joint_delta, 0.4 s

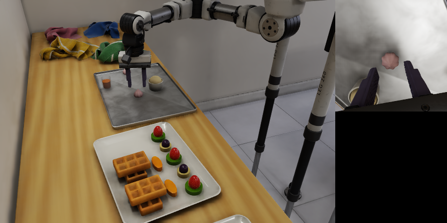R joints 60 90 -87 104 -90 93 -36, 732 -73 58, 0 0 -100, 98 -18 0, 43. Torso joints 635. Base. Camera 799 929 583, -15 -82 -55, -98 19 -2

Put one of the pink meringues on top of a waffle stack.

R502489484504484487503500 B500500500
